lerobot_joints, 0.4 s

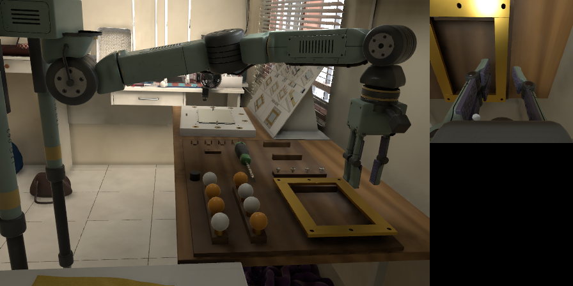R joints -6 103 92 55 79 96 37, 837 -249 85, 1 0 -100, 100 6 1, 37. Torso joints 591. Base. Camera 493 -881 366, 7 94 -33, 100 -6 5
{"j1.pos": -5.9, "j2.pos": 102.6, "j3.pos": 91.5, "j4.pos": 55.3, "j5.pos": 79.0, "j6.pos": 95.8, "j7.pos": 36.6, "grip.pos": 31, "t1.pos": 590.6, "forward.pos": 0.0, "left.pos": 0.0, "turn_left.pos": 0.0}

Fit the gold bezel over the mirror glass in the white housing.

{"j1.pos": -5.6, "j2.pos": 102.1, "j3.pos": 91.7, "j4.pos": 54.5, "j5.pos": 79.1, "j6.pos": 95.8, "j7.pos": 37.2, "grip.pos": 31, "t1.pos": 590.6, "forward.pos": -0.1, "left.pos": 0.0, "turn_left.pos": 0.0}
